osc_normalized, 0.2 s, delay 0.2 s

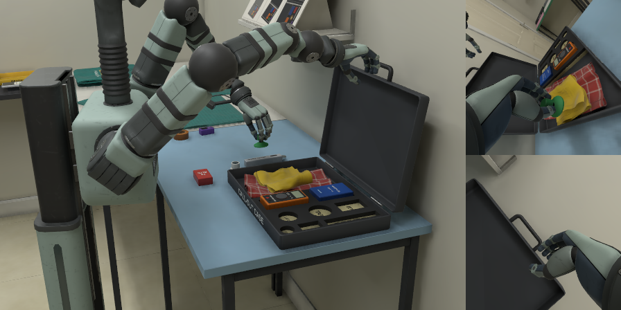R 644 18 1157, 50 25 -83, 74 38 56, 28, tips 12 19 105, 18 60 105, 3 60 105, -10 60 102. L 412 216 936, 24 -2 -97, -56 82 -15, 13, tips 12 -26 104, 18 -50 106, 3 -52 106, -11 -45 102. Base. Camera 256 -1296 1484, 5 93 -37, 100 -6 -2

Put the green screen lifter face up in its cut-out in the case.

[-0.061, -0.163, -0.115, -0.056, 0.076, 0.149, 0.29, 0.000, 0.000, 0.000, 0.000, 0.000, 0.000, 0.000, 0.000, 0.000, 0.000, 0.000, 0.000, 0.046, -0.204, -0.008, 0.005, -0.001, -0.076, 0.99, 0.000, 0.000, 0.000, 0.000, 0.000, 0.000, 0.000, 0.000, 0.000, 0.000, 0.000, 0.000, 0.000, 0.000, 0.000]
